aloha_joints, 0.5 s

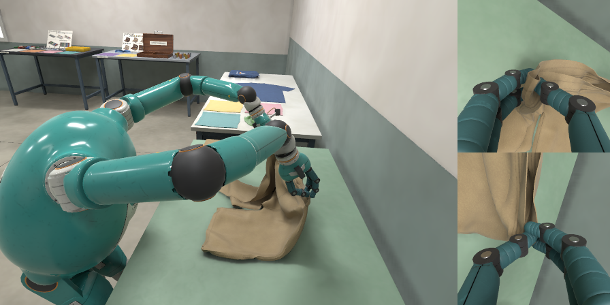R joints 128 66 -96 93 -94 60 -128, 663 -180 1011, 53 6 -84, 84 9 54, 0, tips 0 -4 145, 12 -3 146, -12 5 147. L joints 116 64 -82 87 -89 54 -32, 680 131 1010, 51 -32 -80, 0 -93 38, 0, tips 0 5 145, 12 -6 147, -12 -5 147. Torso joints 412. Base. Camera 299 -817 1479, 17 88 -45, 98 -18 3
[2.031, 1.126, -1.434, 1.526, -1.550, 0.939, -0.551, 0.00, 0.000, 0.005, 0.145, 0.012, -0.006, 0.147, -0.012, -0.005, 0.147, 2.230, 1.153, -1.682, 1.619, -1.646, 1.055, -2.228, 0.00, 0.000, -0.004, 0.145, 0.012, -0.003, 0.146, -0.012, 0.005, 0.147, 0.412, 0.000, 0.000, 0.000]

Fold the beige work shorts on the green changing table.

[2.042, 1.254, -1.404, 1.662, -1.528, 0.961, -0.521, 0.00, 0.000, -0.024, 0.126, 0.012, 0.018, 0.133, -0.012, 0.019, 0.133, 2.289, 1.188, -1.655, 1.722, -1.651, 1.110, -2.157, 0.00, 0.000, 0.024, 0.126, 0.012, -0.023, 0.133, -0.012, -0.021, 0.133, 0.412, 0.000, 0.000, 0.000]
